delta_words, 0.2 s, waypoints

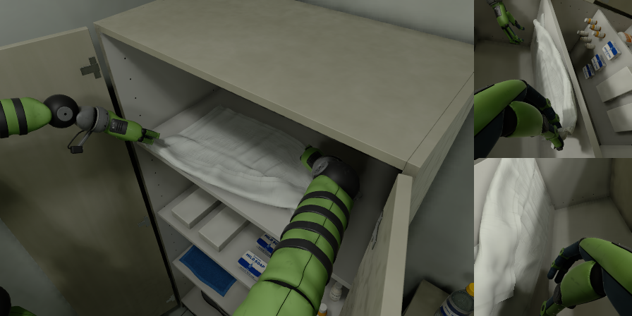R 213 603 585, 53 74 42, -52 -11 85, 61, tips 15 3 145, 23 79 144, 6 79 144. L -284 624 773, 16 69 70, -96 -6 27, 0, tips 15 -36 146, 23 -50 143, 6 -51 143. Camera 1924, -2 68 73, 100 3 0

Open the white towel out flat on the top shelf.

R left 7 down 5 near 11 tipaway 2 cw 7 tipleft 11 close 1t500500500i500500500m500500500 L right 0t501485498i498508497m500504499
